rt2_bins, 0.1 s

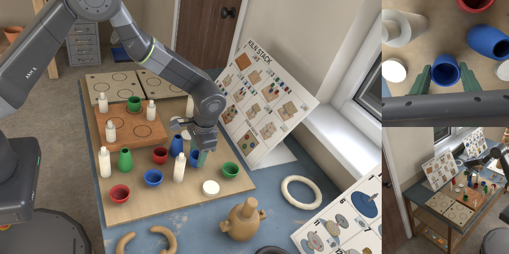R 644 -38 50, 0 0 -100, -13 99 0, 47. Base. Camera 386 -615 724, 27 70 -66, 96 -25 13

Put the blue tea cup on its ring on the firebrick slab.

0 128 128 140 128 128 128 162 128 128 128
